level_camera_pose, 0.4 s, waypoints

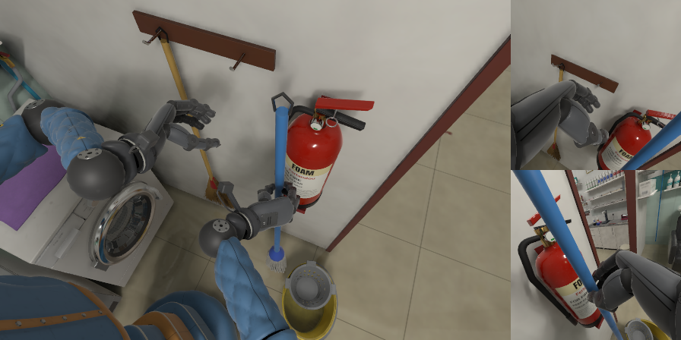R 42 663 288, 10 62 78, 99 0 -13, 13, tips 16 32 123, 25 62 125, 6 61 125, -13 56 121. L -99 472 329, 77 60 22, 27 0 -96, 45, tips 17 -16 124, 26 -78 125, 6 -78 124, -15 -78 121. Camera 1944, -2 89 45, 100 2 0
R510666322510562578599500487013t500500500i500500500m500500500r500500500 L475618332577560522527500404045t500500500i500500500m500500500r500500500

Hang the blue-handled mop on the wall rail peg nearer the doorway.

R498669330510562578599500487000t510537482i498474488m500488495r500501500 L475618332577560522527501404046
